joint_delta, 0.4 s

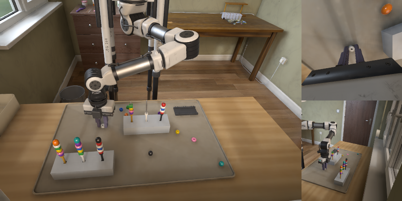R joints -37 93 103 117 -87 -77 -70, 643 -150 799, 0 0 -100, 17 99 0, 19. Torso joints 616. Base. Camera 1180 -34 1366, -76 12 -63, 11 99 5

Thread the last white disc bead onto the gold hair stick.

R492509484506485489504481 B500500500
